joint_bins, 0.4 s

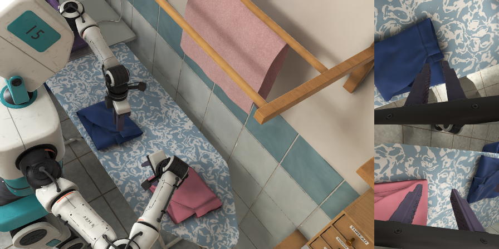R joints 94 78 -95 115 114 -73 32, 381 -250 109, -1 48 -88, -2 88 48, 58. L joints 101 14 -96 103 -80 82 81, 377 -15 109, -1 -5 -100, -13 -99 5, 25. Torso joints 373. Base. Camera -20 -817 1361, 40 44 -80, 84 -52 14

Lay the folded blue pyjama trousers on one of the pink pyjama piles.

124 115 130 134 125 140 144 116 125 160 130 155 124 117 135 66 128 128 128 128
